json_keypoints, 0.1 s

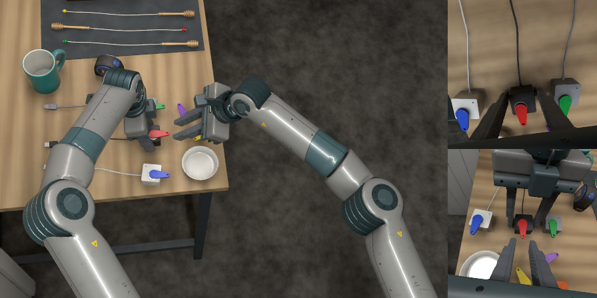R 723 288 69, 7 57 -82, 100 -2 7, 26. L 726 365 20, 2 -18 -98, 99 12 0, 58. Camera 80 270 1430, 40 -6 -91, 2 -100 7
{"right": {"points": [714.4, 220.0, 167.4, 700.1, 288.7, 67.4, 746.0, 287.8, 70.9]}, "left": {"points": [723.9, 386.5, 137.8, 764.9, 370.1, 19.6, 687.3, 360.7, 19.8]}}

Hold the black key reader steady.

{"right": {"points": [714.7, 222.2, 165.0, 700.7, 291.1, 65.1, 746.7, 290.1, 68.7]}, "left": {"points": [723.9, 386.4, 137.7, 764.9, 370.0, 19.5, 687.3, 360.5, 19.7]}}
